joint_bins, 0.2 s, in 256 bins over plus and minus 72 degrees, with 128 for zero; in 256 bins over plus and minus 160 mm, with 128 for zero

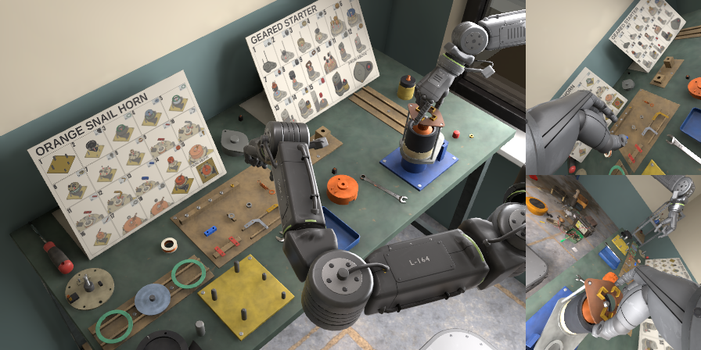R joints 98 56 -105 109 116 -50 -50, 468 -143 195, 9 -1 -100, -1 100 -1, 48, tips 13 0 105, 13 83 105, 5 38 52, -9 36 47, -18 36 43. L joints 102 74 -95 107 82 -60 21, 533 324 272, 0 0 -100, -97 26 0, 14, tips 13 -21 104, 13 -58 106, 5 -37 62, -8 -34 55, -18 -33 49. Torso joints 761. Base. Camera -83 862 1164, 51 -43 -74, -66 -76 -1

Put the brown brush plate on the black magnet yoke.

126 128 127 128 127 130 127 101 128 128 128 128 128 128 128 128 128 128 128 128 128 128 128 128 128 128 128 128 128 128 45 128 128 128 128 128 128 128 128 128 128 128 128 128 128 128 128 128 128 128
